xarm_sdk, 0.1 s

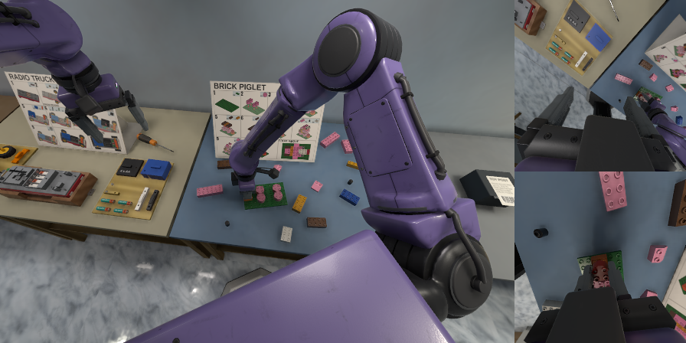R 429 -118 51, 0 0 -100, 96 -27 0, 30. L 560 146 340, 0 0 -100, 0 -100 0, 94. Base. Camera 114 -27 694, 50 -21 -84, -38 -92 0
right.set_servo_cartesian([428.9, -117.6, 51.0, -180.0, -0.3, 74.4])
right.set_gripper_position(269)
left.set_servo_cartesian([560.5, 145.6, 339.7, -180.0, 0.0, 0.0])
left.set_gripper_position(850)
base.move(0.0, 0.0, 0.0)

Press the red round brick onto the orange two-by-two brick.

right.set_servo_cartesian([429.0, -117.6, 37.9, -180.0, -0.3, 74.4])
right.set_gripper_position(182)
left.set_servo_cartesian([560.5, 145.5, 339.7, -180.0, 0.0, 0.0])
